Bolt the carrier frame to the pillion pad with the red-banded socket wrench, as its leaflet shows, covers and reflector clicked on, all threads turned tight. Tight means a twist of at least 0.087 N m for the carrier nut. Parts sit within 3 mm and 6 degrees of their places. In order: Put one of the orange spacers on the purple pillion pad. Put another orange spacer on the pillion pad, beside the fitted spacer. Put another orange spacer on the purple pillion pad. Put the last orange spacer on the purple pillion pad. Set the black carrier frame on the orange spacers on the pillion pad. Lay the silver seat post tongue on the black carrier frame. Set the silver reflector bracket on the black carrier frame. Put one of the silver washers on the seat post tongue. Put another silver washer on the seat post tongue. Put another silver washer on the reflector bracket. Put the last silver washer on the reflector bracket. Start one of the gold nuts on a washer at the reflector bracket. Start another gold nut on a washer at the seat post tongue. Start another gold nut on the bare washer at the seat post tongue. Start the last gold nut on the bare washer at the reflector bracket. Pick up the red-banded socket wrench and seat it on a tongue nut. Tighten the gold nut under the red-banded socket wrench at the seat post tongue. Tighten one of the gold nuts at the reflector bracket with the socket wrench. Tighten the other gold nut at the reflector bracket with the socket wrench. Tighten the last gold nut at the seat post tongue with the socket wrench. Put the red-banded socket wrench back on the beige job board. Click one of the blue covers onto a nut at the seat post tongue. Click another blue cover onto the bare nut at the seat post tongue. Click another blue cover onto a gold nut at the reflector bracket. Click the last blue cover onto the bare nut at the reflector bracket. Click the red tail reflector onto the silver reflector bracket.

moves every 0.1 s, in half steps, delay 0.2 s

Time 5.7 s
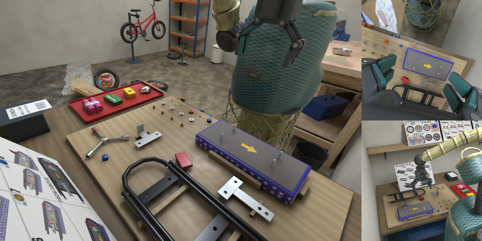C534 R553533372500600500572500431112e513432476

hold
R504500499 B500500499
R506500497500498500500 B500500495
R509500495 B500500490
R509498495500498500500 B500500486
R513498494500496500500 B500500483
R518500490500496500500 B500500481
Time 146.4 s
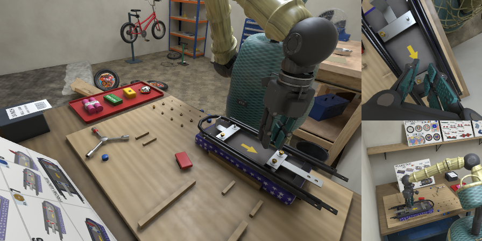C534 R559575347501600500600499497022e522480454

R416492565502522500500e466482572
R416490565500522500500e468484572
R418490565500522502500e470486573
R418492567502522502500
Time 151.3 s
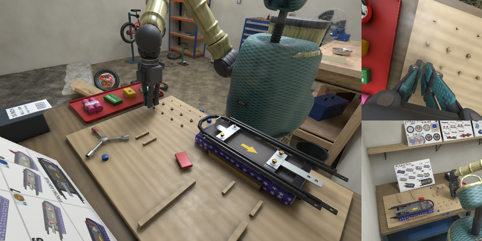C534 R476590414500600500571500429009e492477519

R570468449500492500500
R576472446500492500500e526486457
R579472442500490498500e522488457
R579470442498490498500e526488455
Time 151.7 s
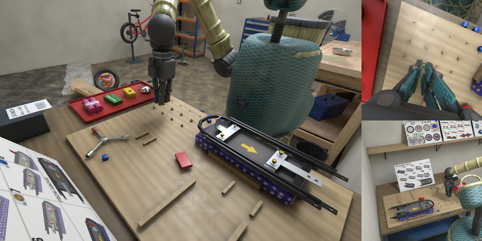C534 R489582405500600500575501433009e497473514

R581468443498490500500e528488456
R581470443500490500500
R579472442500490498500
R581474443498490498500
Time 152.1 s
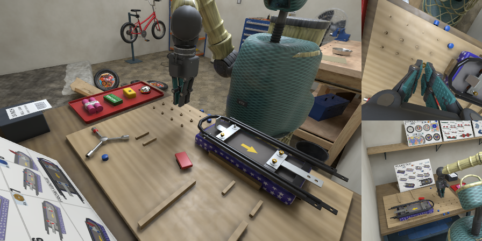C534 R506575392499600500580501439009e504470503

R580476445498492500500e529496452
R578484444500492500500
R574494444500490498500
R570500449500492498500
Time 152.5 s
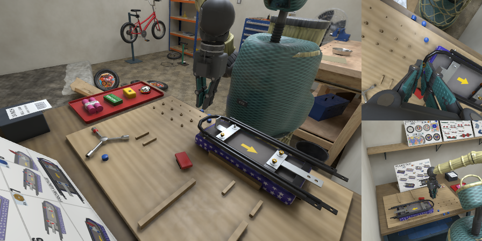C534 R524569380499600500583501445009e512468492

R563504456498494500500
R551514465498494500500e516506460
R538524473498494500500
R521532483498496498500
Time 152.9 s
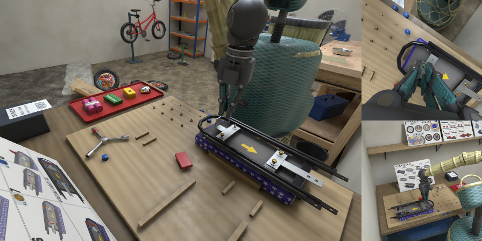C534 R537569370500600501586500449009e520468480

R511532493500496498500
R504528499500498500500
R500520500
R500510502
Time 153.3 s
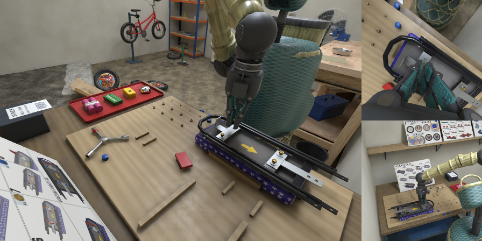C534 R543577366500600500588500453009e520470473

hold
hold
hold
R504502503
R507506507
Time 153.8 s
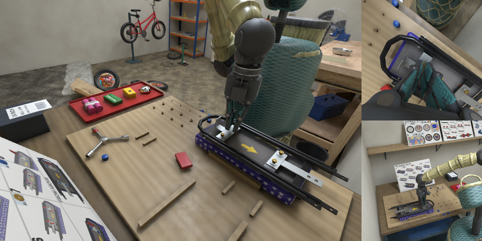C534 R543579366500600500588500453009e520471472

R509508509
R507508507
R501506504500508500500
R498506502500514500500
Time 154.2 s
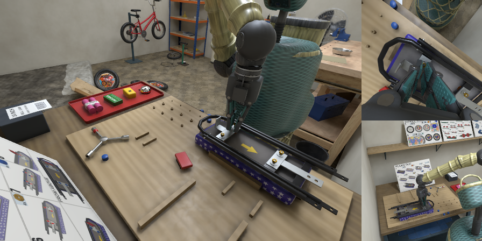C534 R544580367500600500588500453009e521470473

R498504502500516500500
R498504500500518500500
R500504500500518500500
R500504502500518500500e510498499
